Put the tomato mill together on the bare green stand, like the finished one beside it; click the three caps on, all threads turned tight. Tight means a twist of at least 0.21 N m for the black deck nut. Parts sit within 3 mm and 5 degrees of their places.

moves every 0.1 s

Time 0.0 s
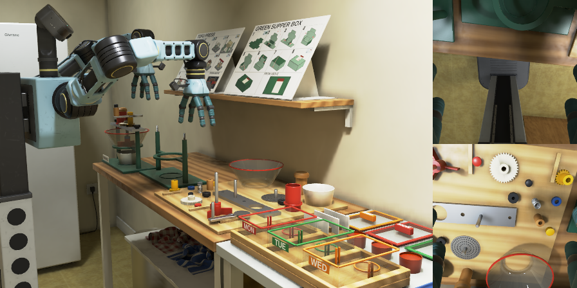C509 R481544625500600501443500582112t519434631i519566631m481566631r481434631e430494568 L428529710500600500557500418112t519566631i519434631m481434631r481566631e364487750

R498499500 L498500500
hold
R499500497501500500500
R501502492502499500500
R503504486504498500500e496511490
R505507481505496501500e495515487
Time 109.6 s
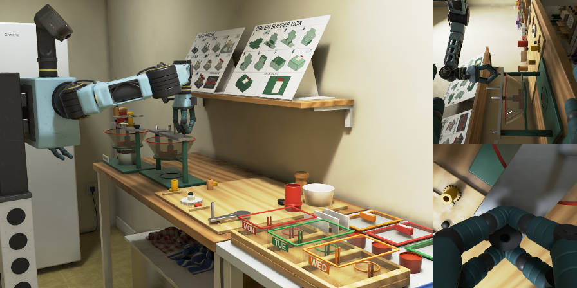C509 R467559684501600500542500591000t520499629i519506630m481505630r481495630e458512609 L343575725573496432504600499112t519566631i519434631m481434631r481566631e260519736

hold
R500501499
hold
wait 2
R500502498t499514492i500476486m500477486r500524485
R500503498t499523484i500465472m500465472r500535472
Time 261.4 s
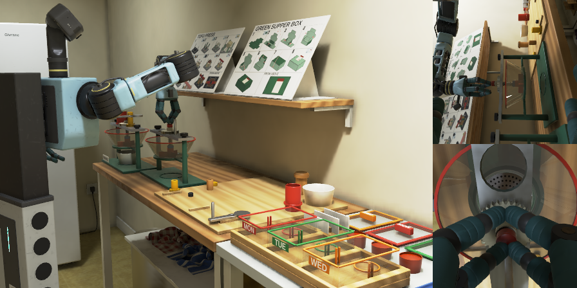C509 R449553718500600500590500543000t518494631i519507631m481509631r481496630e470501645 L339575712588496452504600500112t519566631i519434631m481434631r481566631e256519702

hold
hold
Rt500502499
hold
R500498498i500496498m500496498
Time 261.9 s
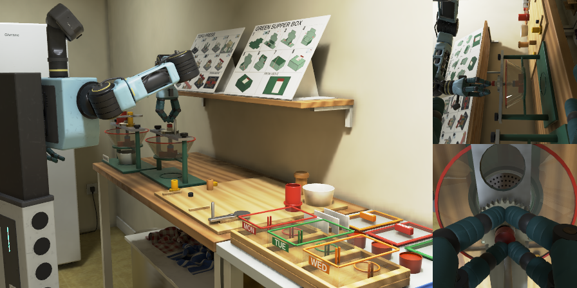C509 R449552718500600500590500543000t518494631i519507631m481509631r481496630e470501645 L339575712588496452504600500112t519566631i519434631m481434631r481566631e256519702

R498493494500502500500t500496500i500502499m500501499r500497500
R494487488499506500500t500485500i500514500m500510500r500486501
R487483475497513499500t500479500i500521500m500516500r500479500e499486487
R481483461495521498500t500483500r500481500e500483480
R484491449493527499500i500511500e504487472
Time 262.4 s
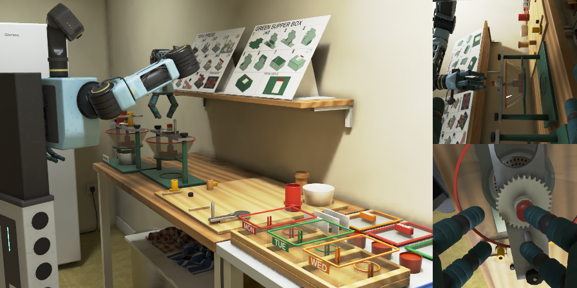C509 R444547710501600497596500527035t519474631i519525631m481523631r481478631e470497640 L339575712588496452504600500112t519566631i519434631m481434631r481566631e256519702

R491501442492530500500i500504500e509495465
R503514441491531502500m500502500e512503459
R512522442491530503500t500501500
R517527443491530503500i500499500
R518528444492529503500
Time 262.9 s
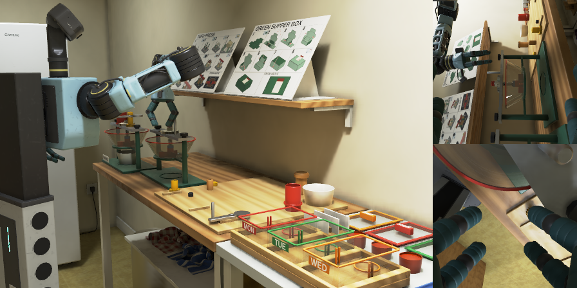C509 R447554685494599486598503482038t519473631i519527631m481526631r481474631e475499623 L339575712588496452504600500112t519566631i519434631m481434631r481566631e256519702

R517529444492529503500t500501500
R517529444492529503500
R517531444491530502500
R516532447491529502500
R514536454492526502500
